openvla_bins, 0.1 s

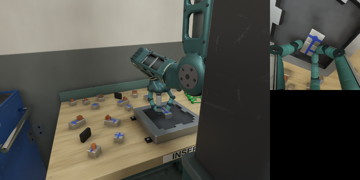R 106 87 659, 7 93 36, -94 18 -29, 26, tips 0 -42 152, 9 5 150, -10 5 150. Base. Camera 366, -5 -93 -36

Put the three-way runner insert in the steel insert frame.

128 128 128 128 128 128 48 128 128 128 128 128 128 128 128 128 128 128 128
